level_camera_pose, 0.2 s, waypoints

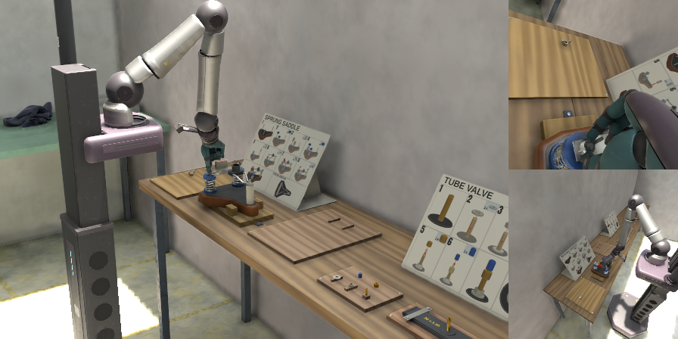R -168 725 2172, -1 100 1, 11 0 99, 4, tips 13 33 123, 16 61 124, 7 44 70, -9 41 62, -20 39 56. Base. Camera 867, 0 32 95, 100 1 0
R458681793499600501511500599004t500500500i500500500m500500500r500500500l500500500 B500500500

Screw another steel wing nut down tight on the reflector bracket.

R458681793500600500573500568000t504507499i501495499m500500496r499500495l500500497 B501500500
